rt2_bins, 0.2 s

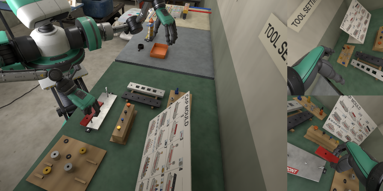R 461 6 131, 1 1 -100, 83 56 1, 24, tips 15 28 124, 23 67 125, 6 67 126, -10 43 56, -22 42 51. L 401 461 350, 0 0 -100, -100 0 0, 96, tips 15 12 123, 21 -106 124, 4 -106 125, -13 -107 122, -28 -104 102. Base. Camera 968 -104 702, -56 46 -70, 60 80 4

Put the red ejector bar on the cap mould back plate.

0 99 149 134 127 129 131 231 128 128 128 128 128 128 128 128 128 128 128 128 128 128 128 128 128 128 128 128 128 0 128 128 128 128 128 128 128 128 128 128 128 128 128 128 128 128 128 128
